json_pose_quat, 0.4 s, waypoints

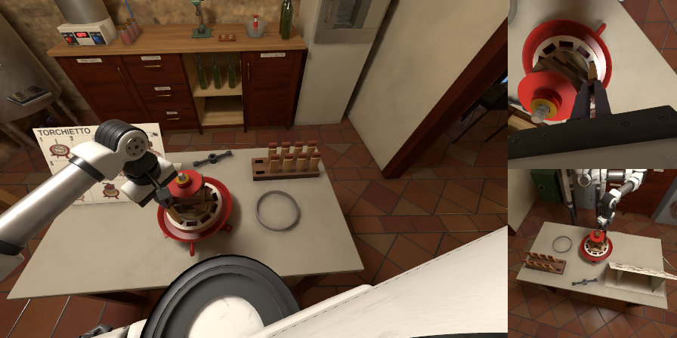R 575 115 224, 0 0 -100, -64 77 0, 8. Base. Camera 242 -25 694, 60 -21 -77, -33 -95 0
{"arm": {"position": [0.575, 0.115, 0.224], "rotation": [0.000, 0.338, -0.941, 0.002], "gripper": 0.008}, "base": [0.000, 0.000, 0.000]}

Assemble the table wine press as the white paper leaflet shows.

{"arm": {"position": [0.575, 0.111, 0.209], "rotation": [0.002, 0.344, -0.939, -0.001], "gripper": 0.000}, "base": [0.000, -0.001, 0.000]}
